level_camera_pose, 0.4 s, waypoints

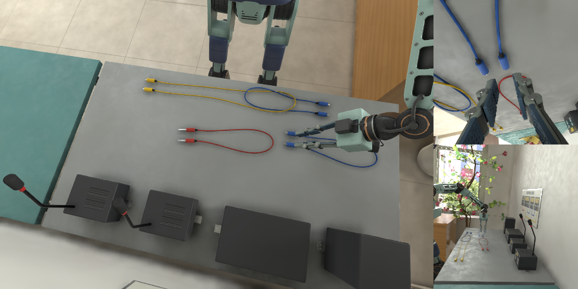R 228 690 211, -61 78 11, -17 1 -99, 25. Base. Camera 761, -6 96 28, 100 6 0
R557672303439578511483501401025 B500500500

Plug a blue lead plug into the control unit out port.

R556676302439578511483501401025
